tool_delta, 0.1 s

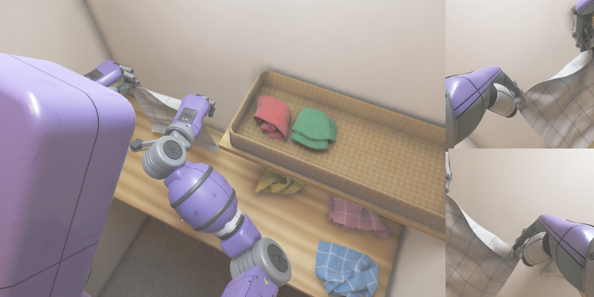R -92 681 485, 18 86 48, 30 -52 80, 0, tips 17 52 119, 24 59 126, 5 51 122, -12 52 122. L -278 682 579, 35 86 37, -59 51 -62, 0, tips 16 -56 117, 23 -60 126, 4 -54 125, -13 -50 122. Base. Camera 1748, -4 87 49, 100 5 0

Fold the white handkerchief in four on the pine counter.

R503466484499503495500t504527481i495473487m500494497 L512531484501501503500t505477484i496530485m501512494r500500500 B500500500
